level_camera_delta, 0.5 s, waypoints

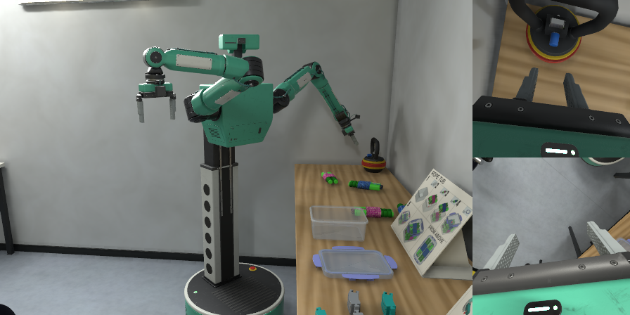R -285 178 1396, 0 100 0, 80 0 61, 110. L 773 501 2502, 50 86 -6, -12 0 -99, 42. Base. Camera 692, 0 23 97, 100 2 0

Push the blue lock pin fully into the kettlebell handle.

R500500500500500500500 L498497501500500500500 B500500500
